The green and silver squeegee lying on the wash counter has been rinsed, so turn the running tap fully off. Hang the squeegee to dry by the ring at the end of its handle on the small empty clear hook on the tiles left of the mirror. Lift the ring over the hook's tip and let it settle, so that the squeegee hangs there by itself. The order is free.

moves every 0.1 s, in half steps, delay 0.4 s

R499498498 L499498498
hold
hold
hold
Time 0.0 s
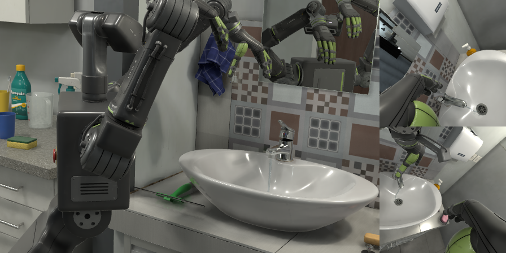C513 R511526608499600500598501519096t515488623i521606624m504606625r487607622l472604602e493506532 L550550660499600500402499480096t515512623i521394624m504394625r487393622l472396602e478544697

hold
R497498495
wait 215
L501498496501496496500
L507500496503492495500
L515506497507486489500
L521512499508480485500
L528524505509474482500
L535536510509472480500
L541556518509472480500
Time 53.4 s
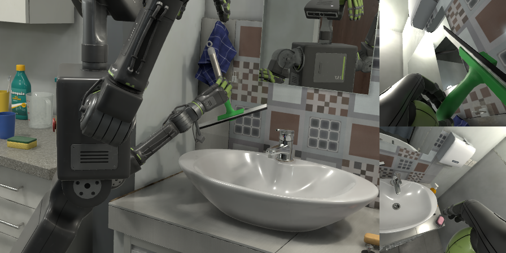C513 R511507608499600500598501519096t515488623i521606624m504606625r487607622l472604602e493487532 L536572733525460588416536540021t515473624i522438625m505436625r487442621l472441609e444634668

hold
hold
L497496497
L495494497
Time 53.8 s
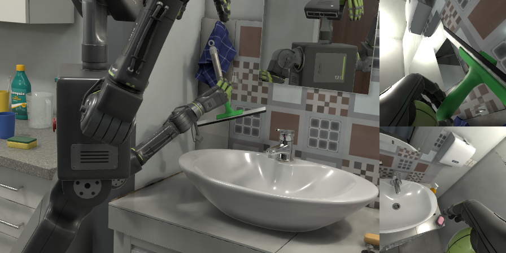C513 R511507608499600500598501519096t515488623i521606624m504606625r487607622l472604602e493487532 L536572734526456586415531542021t515473624i522438625m505436625r487442621l472441609e446634668

L495494497
Lt502478493
hold
hold
L499510506507500504500
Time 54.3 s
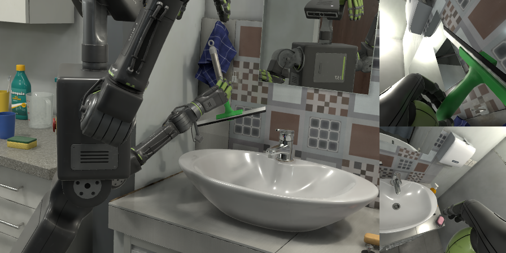C513 R511507608499600500598501519096t515488623i521606624m504606625r487607622l472604602e493487532 L536572734526456586415532542021t515473624i522438625m505436625r487442621l472441609e445634668

L501526515512502509500
L502544527519502515500
L502558535522502518500
L506566536520504519500
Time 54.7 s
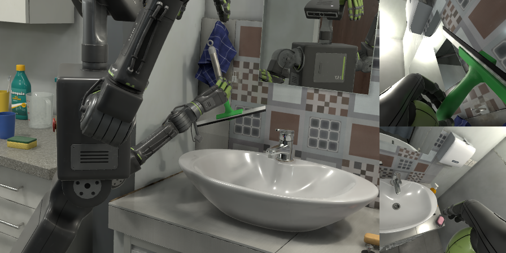C513 R511507608499600500598501519096t515488623i521606624m504606625r487607622l472604602e493487532 L536572734526456586415532542021t515473624i522438625m505436625r487443621l472441609e445633668

L509568533514504518500
L511574530510502517500
L515576524504502515500
L514570520501502515500
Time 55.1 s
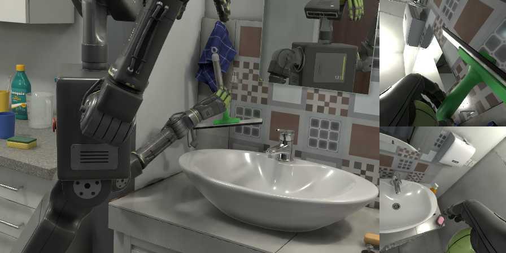C513 R511507608499600500598501519096t515488623i521606624m504606625r487607622l472604602e493487532 L537581740532448579413517546021t516473624i522438625m505436625r487443621l472441609e448635664

L513560515499502512500
L510542511498502510500
L505524505
L502510500
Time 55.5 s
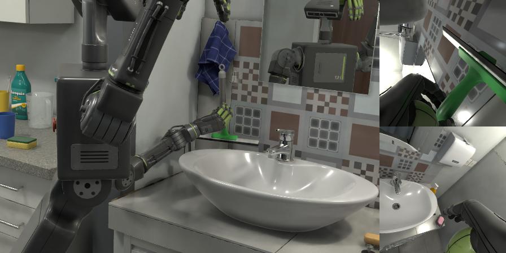C513 R511507608499600500598501519096t515488623i521606624m504606625r487607622l472604602e493487532 L540598746541447574413502549021t516473624i522438625m505436625r487443621l472441609e451634665

hold
hold
hold
L500498498500502502500
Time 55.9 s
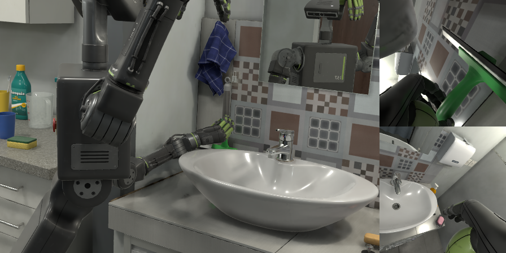C513 R511507608499600500598501519096t515488623i521606624m504606625r487607622l472604602e493487532 L542608749545450574414496550021t516473624i522438625m505436625r487443621l472441609e452633667

L502498499498504501500
L506498501496504499500
L510498502494504499500
L509498504496504499500
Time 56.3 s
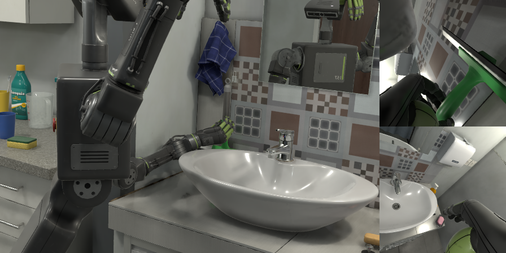C513 R511507608499600500598501519096t515488623i521606624m504606625r487607622l472604602e493487532 L543609749545450574414496550021t516473624i522438625m505436625r487443621l472441609e453633667

L506498508m500510496r501500500
L504498509
L503500511500498500500
L504502509500496500500
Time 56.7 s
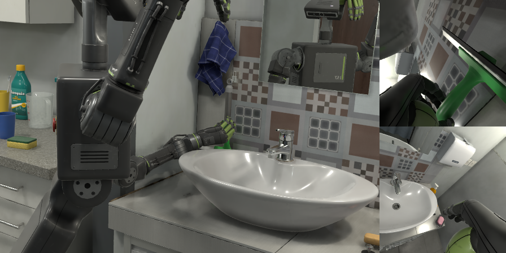C513 R511507608499600500598501519096t515488623i521606624m504606625r487607622l472604602e493487532 L545610750548453574415498553021t516473624i522438625m505436625r487443621l472441609e453632668

L504504509
L504504507500498500500
L502502507500498500500
L501500504500498500500
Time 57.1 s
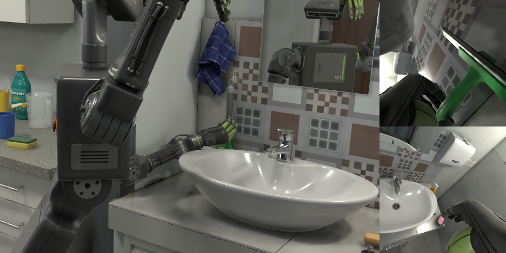C513 R511507608499600500598501519096t515488623i521606624m504606625r487607622l472604602e493487532 L546610753547453574415498553021t516473624i522438625m505436625r488443621l472441609e455631670

L499500504
hold
hold
hold
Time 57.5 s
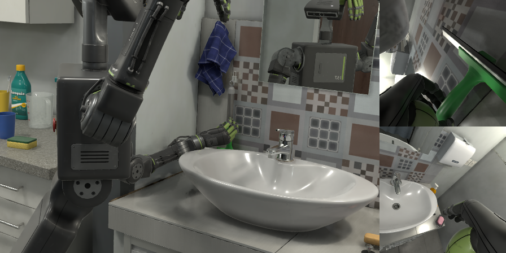C513 R511507608499600500598501519096t515488623i521606624m504606625r487607622l472604602e493487532 L547612755546453575414498551021t516473624i522438625m505436625r488443621l472441609e458630671

Lt500489497i499506498m500505498
L499500498t501500500i500501500m500501500
Lt500502500i500498500m500498500r500498500l500498500
Lt500504500i500496500m500496500r500495500l500495500
Lt500508500i500488500m500489500r500483500l500486500
L499496496t500518500i500479500m500482500r500477500l500481501
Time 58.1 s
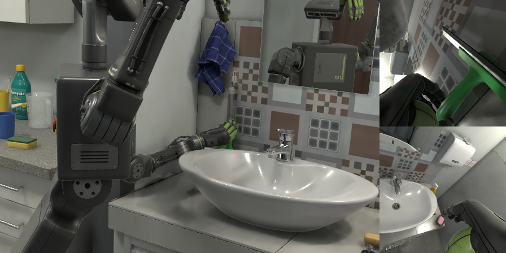C513 R511507608499600500598501519096t515488623i521606624m504606625r487607622l472604602e493487532 L547612756546453575414498551021t516473624i522438625m505436625r488442621l472441609e458630671

L496492491t500514500i500483500m500484500l499482501
L489488485t500508500r500488500l501489500
L483478475l501493499
L479470466502498499500r499497500l501495499
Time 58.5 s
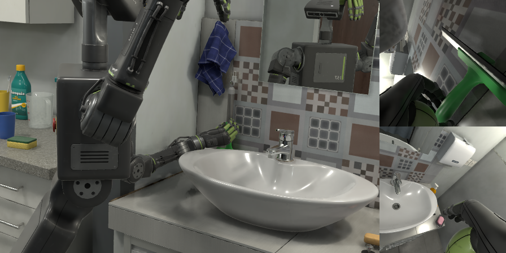C513 R511507608499600500598501519096t515488623i521606624m504606625r487607622l472604602e493487532 L547613756546453575414498551031t515478624i522433625m504431625r488436622l472435609e458630671

L476460461503498495500e478516472
L477450457506498493500e482514471
L476436455507498489500
L475426451508498485500
